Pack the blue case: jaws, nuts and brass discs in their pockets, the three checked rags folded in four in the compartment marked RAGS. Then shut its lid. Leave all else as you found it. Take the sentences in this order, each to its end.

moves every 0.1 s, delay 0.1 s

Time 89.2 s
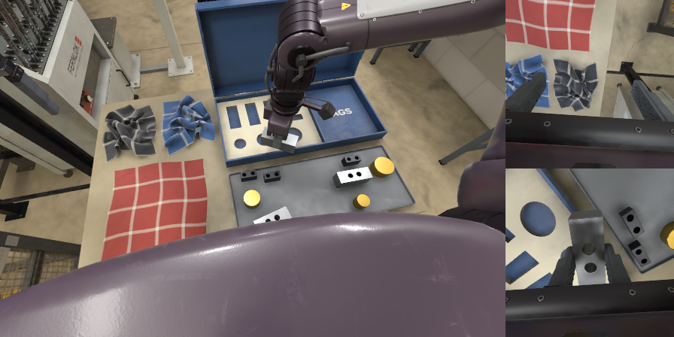C563 R515620333500600500460500408035e582525314 L396573312500600500402500480110e389497236 E489563

R482496519501517500500
R482496519501516501500
R481496519500516501500
R481496519500516500500 L501499498
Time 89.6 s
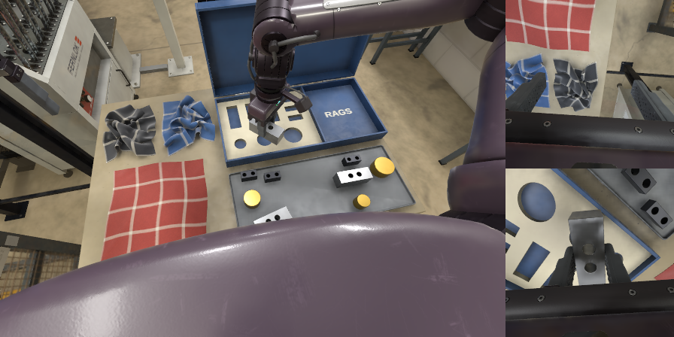C563 R506620342500600500438500421035e573527318 L396573312500600500402500480110e389497236 E489563

R482497519500516500500e473501506
R482497519500516500500e471496504
R482496519501517500500e471496503
R481495519501517501500e472501503
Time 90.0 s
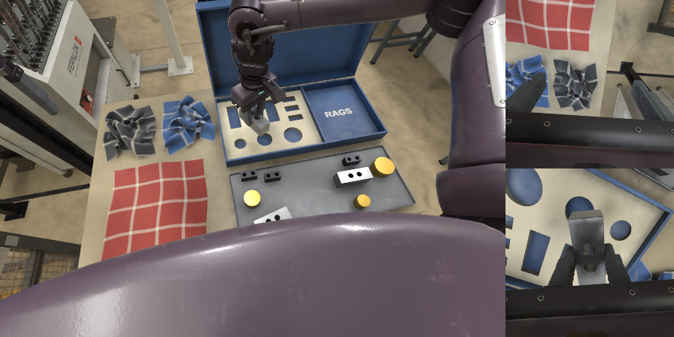C563 R498620351500600500420500440035e561527320 L396573311500600500402500480110e389497236 E489563

R482496519501516500500e472505503
R482497519501516500500e472506502
R482497518500516501500e472507501
R485499517500516500500e472510500
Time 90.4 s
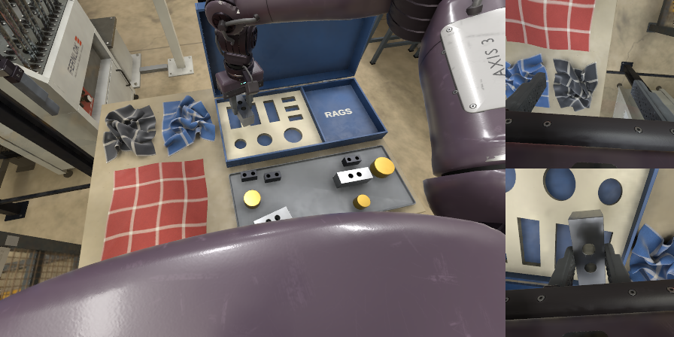C563 R489620360500600500408500462035e549529321 L396573311500600500402500480110e389497236 E489563

R487501514501515500500e473511500
R489507512501511500500e476512499
R491513510501507500500e477515499
R496517505e485517500
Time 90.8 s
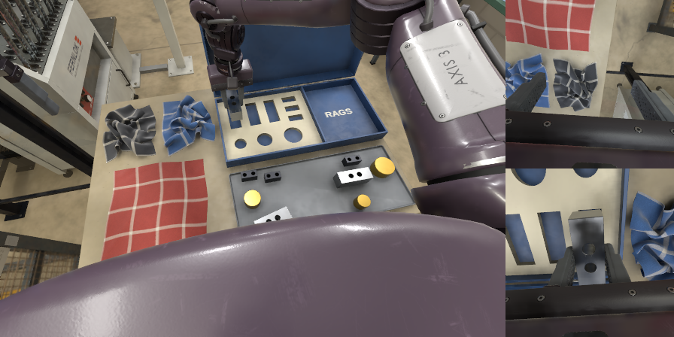C563 R484625367500600500402500479035e540535321 L396573311500600500402500480110e389497236 E489563

R500517500e491512500
R502512498500500501500e494509500
R502505498e495508500
R502501499e493504499
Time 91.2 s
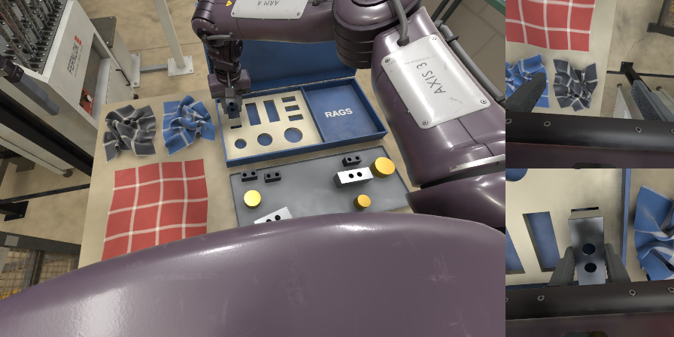C563 R483632367500600500402500479035e539539321 L396573311500600500402500480110e389497236 E489563

R501498499500500500500e495501499
R501496498e495501499
Re496500499
hold
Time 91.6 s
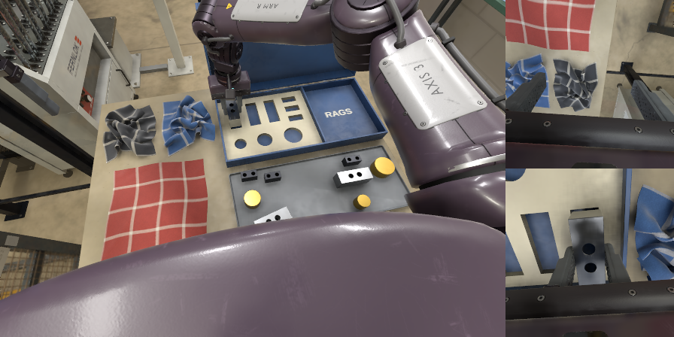C563 R483632367500600500402500479035e538539321 L396573311500600500402500480110e389497236 E489563

hold
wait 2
R502496498
hold
hold
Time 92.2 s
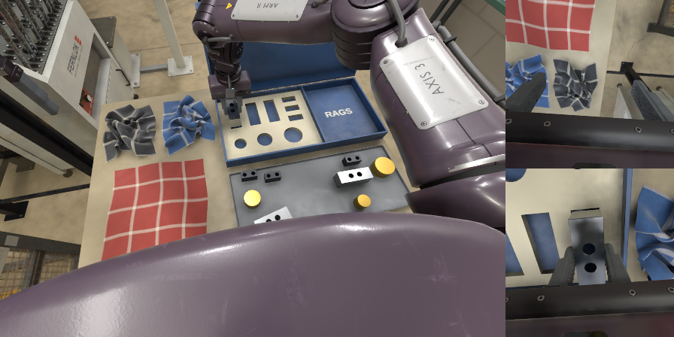C563 R483632367500600500402500479035e539539321 L396573311500600500402500480110e389497236 E489563

R502496498
hold
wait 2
R501497499
R501498499
